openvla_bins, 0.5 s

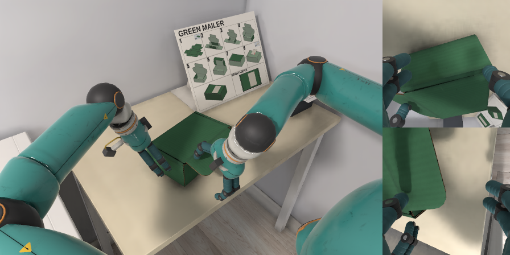R 47 116 702, -29 46 84, 53 81 -25, 95, tips 0 -57 145, 12 56 147, -12 55 147. L -97 75 740, 32 55 78, -51 -59 62, 90, tips 0 55 146, 12 -51 147, -12 -52 147. Base. Camera 617, 2 -77 -64

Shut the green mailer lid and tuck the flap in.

132 124 131 138 115 128 193 128 128 128 128 128 128 128 128 128 131 119 117 128 128 128 181 128 126 128 128 128 128 128 128 128 128 128 128
